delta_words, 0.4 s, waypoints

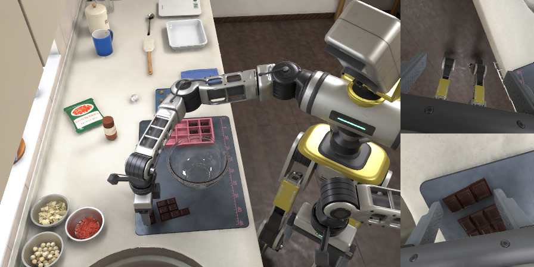R -156 977 596, 0 100 0, -4 0 100, 73. L 250 783 375, 0 100 0, -83 0 56, 110. Base. Camera 1011, 0 73 68, 100 0 0

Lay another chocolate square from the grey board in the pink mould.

R left 3 up 5 away 9 cw 39 close 6 L right 0 B500500500
